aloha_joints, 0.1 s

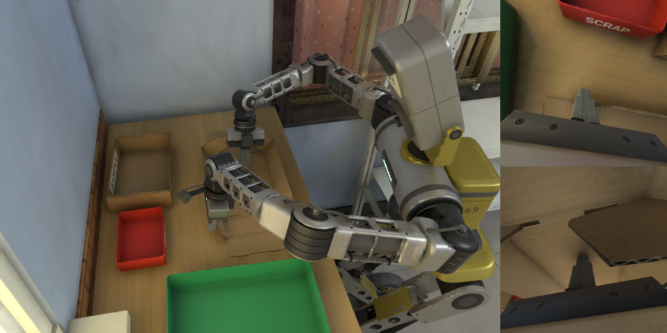R joints 89 62 -92 98 -70 72 -68, 454 -232 18, 2 42 -91, -98 -16 -10, 0. L joints 106 7 -109 68 -78 76 -113, 545 19 49, 17 2 -98, 16 -99 0, 0. Torso joints 225. Base. Camera 453 740 940, -1 -73 -69, -100 2 -1
[1.848, 0.127, -1.909, 1.192, -1.361, 1.334, -1.966, 0.00, 1.559, 1.080, -1.600, 1.715, -1.227, 1.263, -1.181, 0.00, 0.225, 0.000, 0.000, 0.000]

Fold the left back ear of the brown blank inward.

[1.890, 0.111, -1.883, 1.288, -1.337, 1.363, -1.862, 0.00, 1.539, 1.073, -1.615, 1.707, -1.242, 1.245, -1.186, 0.00, 0.224, 0.000, 0.000, 0.000]
